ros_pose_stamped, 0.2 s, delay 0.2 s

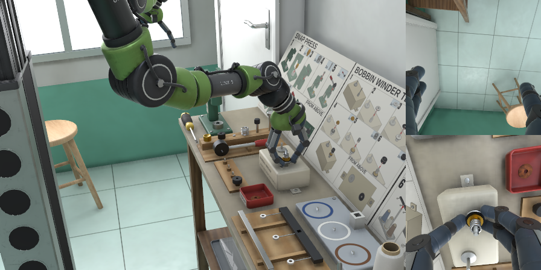R 532 1 75, -2 0 -100, -100 0 2, 18, tips 0 -18 145, 12 18 146, -12 16 147. L 284 730 223, 0 0 -100, -100 0 0, 126, tips 0 75 145, 12 -74 147, -12 -74 147. Base. Camera 123 -1092 689, 16 89 -42, 98 -20 -6
right_pose: {position: {x: 0.5316, y: 0.0008, z: 0.0752}, orientation: {x: 0.709, y: -0.706, z: -0.007, w: 0.007}}
right_gripper: {position: 0.0177}
right_thumb: {thumb_x: 0.0000, thumb_y: -0.0177, thumb_z: 0.1454}
right_index: {index_x: 0.0115, index_y: 0.0180, index_z: 0.1464}
right_middle: {middle_x: -0.0115, middle_y: 0.0162, middle_z: 0.1474}
left_pose: {position: {x: 0.2842, y: 0.7298, z: 0.2228}, orientation: {x: 0.707, y: -0.707, z: 0.000, w: 0.001}}
left_gripper: {position: 0.1261}
left_thumb: {thumb_x: 0.0000, thumb_y: 0.0752, thumb_z: 0.1454}
left_index: {index_x: 0.0115, index_y: -0.0741, index_z: 0.1465}
left_middle: {middle_x: -0.0115, middle_y: -0.0741, middle_z: 0.1465}
base: {forward: 0.0000, left: 0.0000, turn_left: 0.000}

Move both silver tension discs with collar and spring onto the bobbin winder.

right_pose: {position: {x: 0.5315, y: 0.0007, z: 0.0751}, orientation: {x: 0.709, y: -0.706, z: -0.007, w: 0.007}}
right_gripper: {position: 0.0245}
right_thumb: {thumb_x: 0.0000, thumb_y: -0.0218, thumb_z: 0.1457}
right_index: {index_x: 0.0115, index_y: 0.0220, index_z: 0.1470}
right_middle: {middle_x: -0.0115, middle_y: 0.0201, middle_z: 0.1474}
left_pose: {position: {x: 0.2842, y: 0.7298, z: 0.2228}, orientation: {x: 0.707, y: -0.707, z: 0.000, w: 0.002}}
base: {forward: 0.0001, left: 0.0000, turn_left: 0.000}
